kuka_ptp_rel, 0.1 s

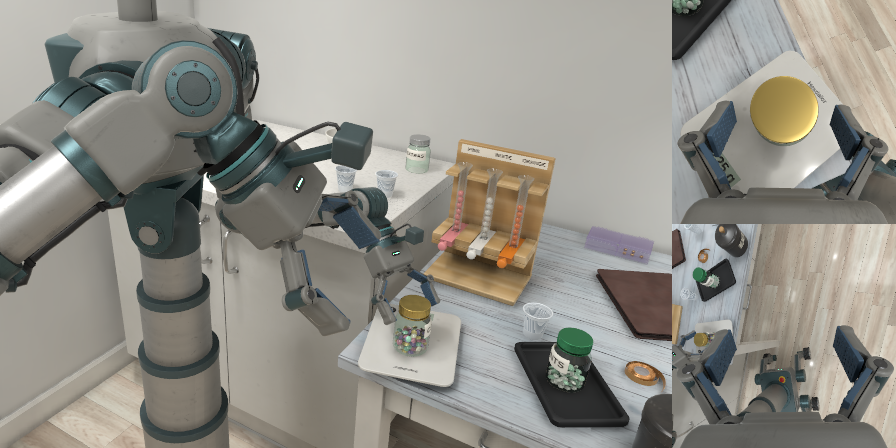R joints -28 74 61 142 -93 85 54, 350 -368 421, 62 15 -77, -13 -95 -29, 96. L joints -5 17 -17 123 -150 68 -21, 413 90 91, 50 -50 -70, -71 -70 -1, 93. Torso joints 422. Base. Camera 395 -822 698, -13 89 -43, 99 16 4

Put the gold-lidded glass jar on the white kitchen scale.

R: PTP_REL {A1 -0.01, A2 0.05, A3 -0.04, A4 -0.02, A5 -0.02, A6 -0.04, A7 0.02}
L: PTP_REL {A1 1.28, A2 1.07, A3 1.30, A4 2.48, A5 1.74, A6 3.12, A7 1.43}
